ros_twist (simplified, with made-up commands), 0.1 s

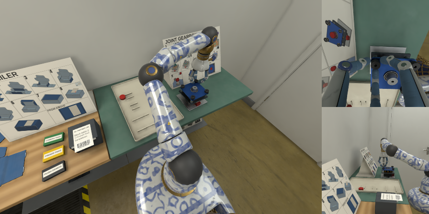R 437 -335 100, 0 0 -100, -90 43 0, 27, tips 0 -21 147, 20 10 147, -19 11 147. Base. Camera 7 118 612, 54 -27 -80, -45 -89 0

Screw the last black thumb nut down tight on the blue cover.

twist: {linear: {x: 0.004, y: -0.003, z: -0.002}, angular: {x: 0.00, y: 0.02, z: 0.80}}
gripper: {position: 0.029}
thumb: {thumb_x: 0.000, thumb_y: 0.000, thumb_z: 0.000}
index: {index_x: 0.000, index_y: 0.000, index_z: 0.000}
middle: {middle_x: 0.000, middle_y: 0.000, middle_z: 0.000}
cmd_vel: {linear: {x: 0.000, y: 0.000}, angular: {z: 0.00}}
